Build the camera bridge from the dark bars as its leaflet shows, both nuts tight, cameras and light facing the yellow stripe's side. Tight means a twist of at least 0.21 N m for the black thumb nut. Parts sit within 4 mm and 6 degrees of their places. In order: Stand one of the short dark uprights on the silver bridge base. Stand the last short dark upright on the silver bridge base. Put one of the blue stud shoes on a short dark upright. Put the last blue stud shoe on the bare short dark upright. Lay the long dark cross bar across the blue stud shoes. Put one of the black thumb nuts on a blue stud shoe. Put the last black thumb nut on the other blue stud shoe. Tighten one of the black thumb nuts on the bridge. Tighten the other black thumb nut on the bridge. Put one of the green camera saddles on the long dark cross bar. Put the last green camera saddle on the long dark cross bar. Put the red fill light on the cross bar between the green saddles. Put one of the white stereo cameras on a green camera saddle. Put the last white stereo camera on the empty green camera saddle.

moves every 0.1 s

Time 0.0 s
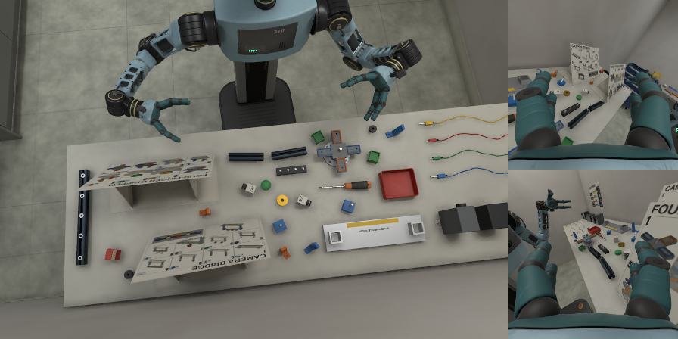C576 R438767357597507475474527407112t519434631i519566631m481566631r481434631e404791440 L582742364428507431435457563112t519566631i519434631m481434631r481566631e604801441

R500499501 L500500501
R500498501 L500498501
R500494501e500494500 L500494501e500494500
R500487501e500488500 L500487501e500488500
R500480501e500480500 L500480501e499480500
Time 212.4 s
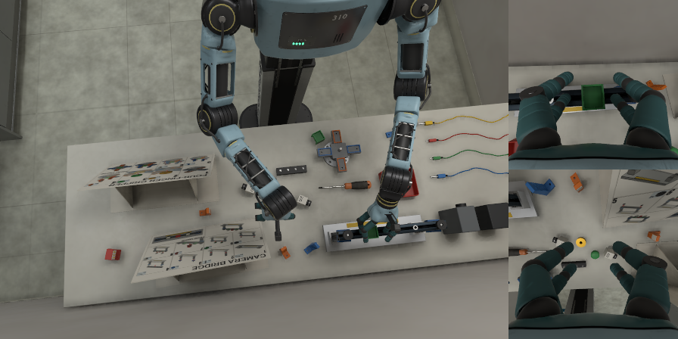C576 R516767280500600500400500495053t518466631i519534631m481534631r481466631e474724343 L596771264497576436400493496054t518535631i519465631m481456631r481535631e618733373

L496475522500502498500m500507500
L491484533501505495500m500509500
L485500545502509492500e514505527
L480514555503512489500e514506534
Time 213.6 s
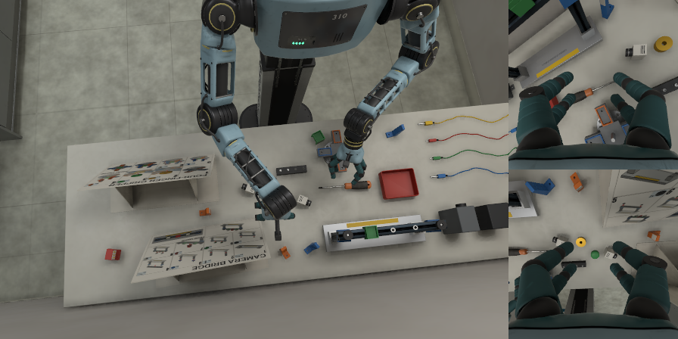C576 R516767280500600500400500495053t518466631i519534631m481534631r481466631e474724343 L578786317501583444410525536054t518535631i519465631m481465631r481535631e629735403

L473532571506517488500e500498527
L473532571506517488500e498498525
L473531570506517488500e496499524
L474531570505517488500e494499522
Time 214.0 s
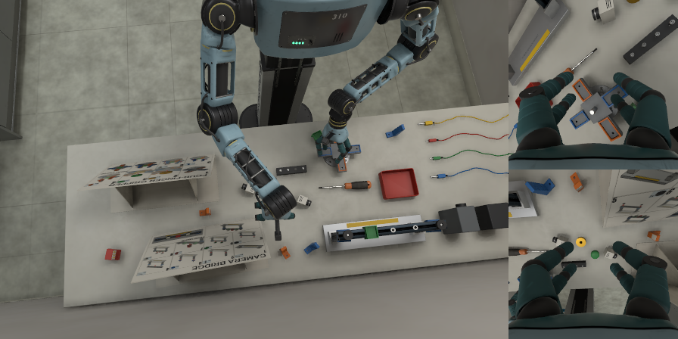C576 R516767281500600500400500495053t518466631i519534631m481534631r481466631e474724343 L570796339502586449423534554054t518535631i519465631m481465631r481535631e629735412

L475529567505517489500
L476528563505516490500
L479524554505514492500
L483519544504511493500
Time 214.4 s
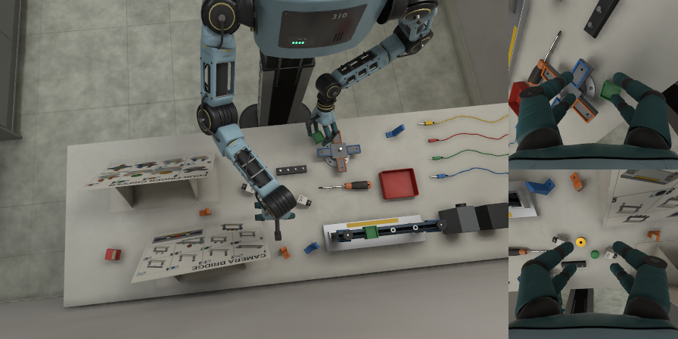C576 R516767281500600500400500495053t518466631i519534631m481534631r481466631e474724343 L563805359503588452438539568054t518535631i519465631m481465631r481535631e626735419

L489512529502507496500
hold
hold
hold
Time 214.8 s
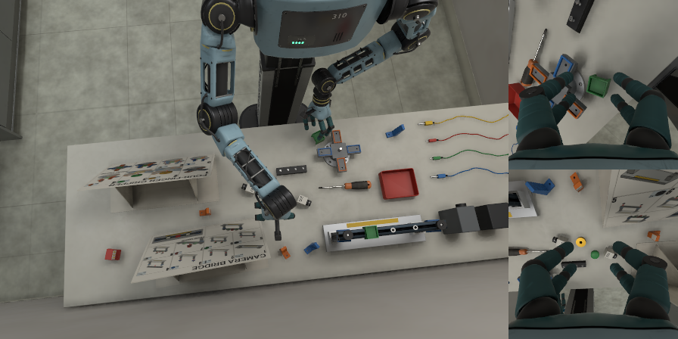C576 R516767280500600500400500495053t518466631i519534631m481534631r481466631e474724343 L561808364504588453442540571054t518535631i519465631m481465631r481535631e624735421

hold
L501510500501506500500t500499500i500502500m500502500r500498500
L502520500501510500500i500501500m500501500r500499500
L502527498501511500500e504502487
L502527497e500503488
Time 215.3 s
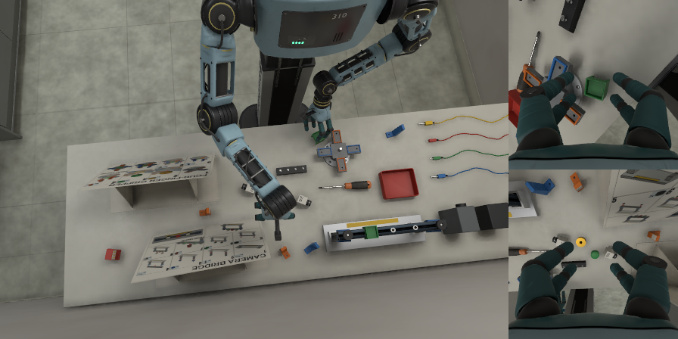C576 R516767281500600500400500495053t518466631i519534631m481534631r481466631e474724343 L561812364500589454447539575052t518534631i519466631m481466631r481535631e625735419

L501526495500504500500e496505489
L500524496
L500517497
hold
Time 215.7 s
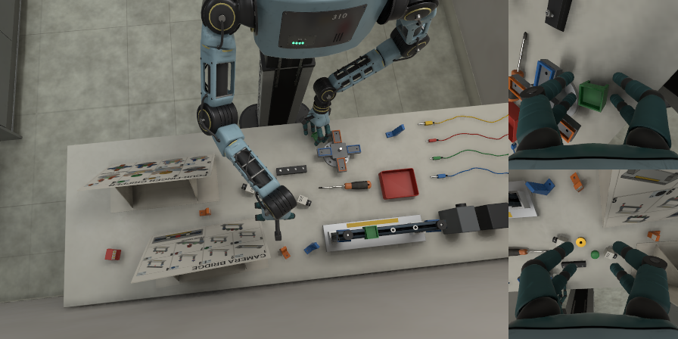C576 R516767280500600500400500495053t518466631i519534631m481534631r481466631e474724343 L561820362499589454450540577052t518534631i519466631m481466631r481535631e623736416

hold
hold
L500501500r500501501
hold
Lm500508500r500501501
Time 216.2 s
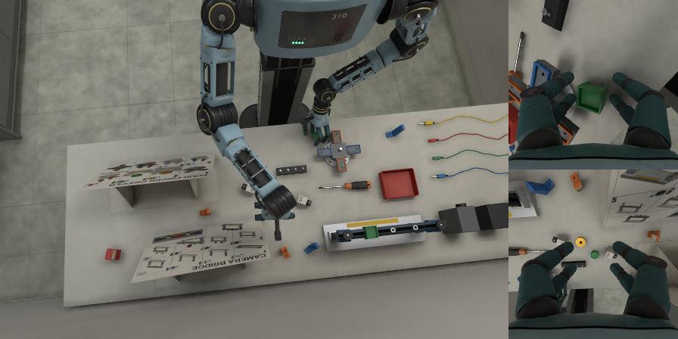C576 R516767281500600500400500495053t518466631i519534631m481534631r481466631e474724343 L561821362499589454450539577052t518534631i519466631m481466631r481533631e623737416

Lm500511501
Lm500519496r500499500
Lm500518495r500489501
Lm500518495
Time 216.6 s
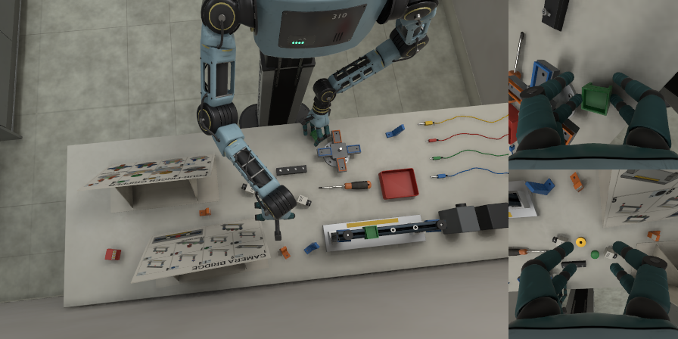C576 R516767281500600500400500495053t518466631i519534631m481534631r481466631e474724343 L561821362499589455450539578052t518534631i519466631m481477630r481533631e623737416

Lm500518494
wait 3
Lr500488499
hold
hold
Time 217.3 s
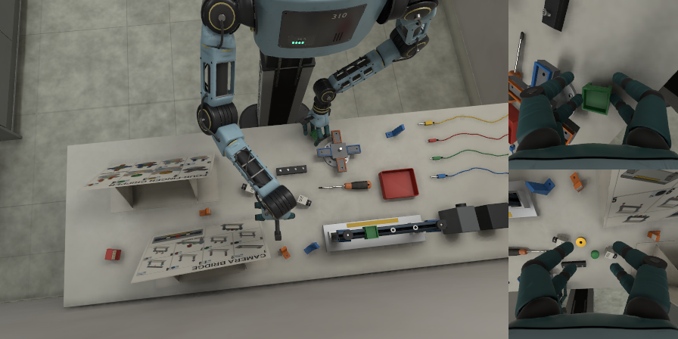C576 R516767281500600500400500495053t518466631i519534631m481534631r481466631e474724343 L561821362499589455450539578052t518534631i519466631m481478630r481533632e623737416

L500497501
L500490501
L500479502
L500469502m500514495r500485498
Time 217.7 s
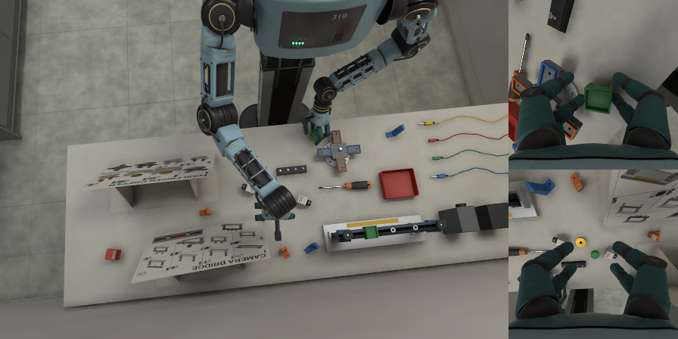C576 R516767280500600500400500495053t518466631i519534631m481534631r481466631e474724343 L561817362499589454450539577052t518534631i519466631m481481629r481536633e624736417

L498462496500501500500r500484498
L496457487500502500500m500512496e509496494
L495451473500504500500e508499485
L495446461500505500500e506501477
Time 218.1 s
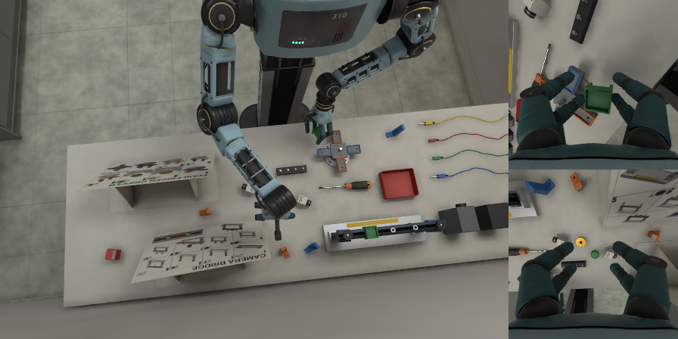C576 R516767281500600500400500495053t518466631i519534631m481534631r481466631e474724343 L560803357497589455452539579052t518534631i519466631m481481629r481536633e627735416

L500444451500506500500e507501471
L507444445500507500500e509499467
L517448442499507500500e513496464
L524451441499507500500e516492463
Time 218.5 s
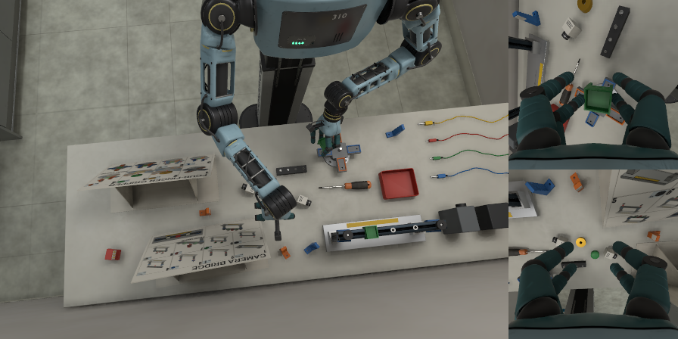C576 R516767280500600500400500495053t518466631i519534631m481534631r481466631e474724343 L563786340494589455458539582052t518534631i519466631m481481629r481536633e630734406

L532456440499506500500e519488463
L537460440500506500500
L542465441500506500500
L547468442500506500500
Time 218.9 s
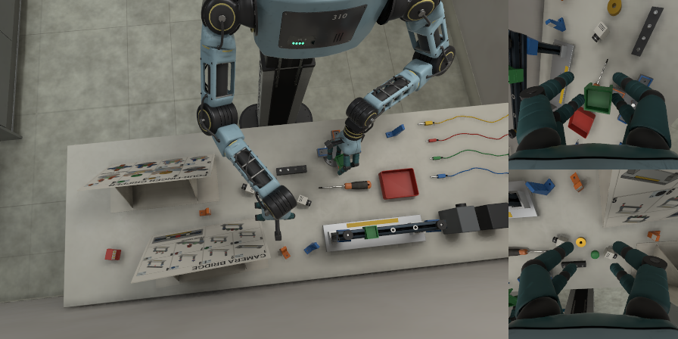C576 R516767280500600500400500495053t518466631i519534631m481534631r481466631e474724343 L574774320491589456464538585052t518534631i519466631m481481629r481536633e637730395

L551472443499506500500
L554475444499505500500
L557479446499505500500
L560482448499505500500
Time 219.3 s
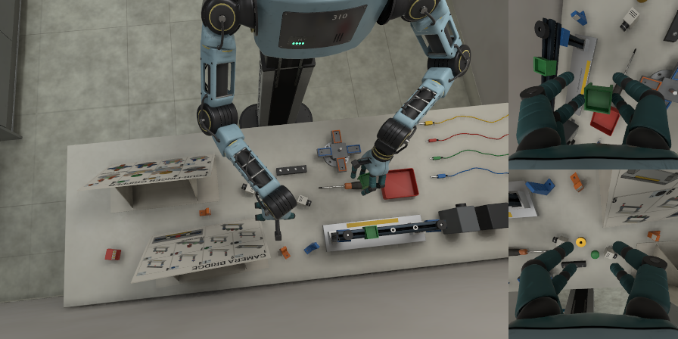C576 R516767280500600500400500495053t518466631i519534631m481534631r481466631e473724343 L591767302488589456469538587052t518534631i519466631m481481629r481536633e643723388

L563486450499505500500
L565489453499505500500
L568493456499505500500
L569496459498506500500
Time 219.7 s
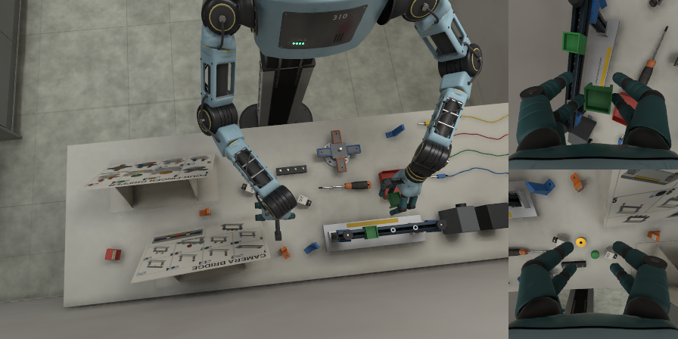C576 R516767280500600500400500495053t518466631i519534631m481534631r481466631e473724343 L612764287485589457474538589052t518534631i519466631m481481629r481536633e647717383

L569500464498505500500
L566503469499505500500
L557505476499504499500
L545504481499503499500
